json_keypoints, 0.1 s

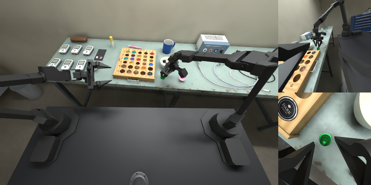R 413 -171 891, 16 20 -97, 79 -62 0, 46. L 257 161 1060, 16 -98 -11, -89 -9 -45, 66. Camera -137 1 1493, 55 1 -84, 1 -100 0
{"right": {"points": [393.7, -194.9, 1006.6, 386.9, -150.4, 890.5, 438.7, -191.2, 890.6]}, "left": {"points": [238.6, 278.5, 1073.4, 219.1, 156.9, 1040.5, 295.7, 164.6, 1078.8]}}

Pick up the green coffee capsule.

{"right": {"points": [393.7, -195.9, 995.5, 387.0, -151.5, 879.5, 438.8, -192.4, 879.6]}, "left": {"points": [238.6, 278.5, 1073.5, 219.1, 156.9, 1040.6, 295.7, 164.7, 1079.0]}}
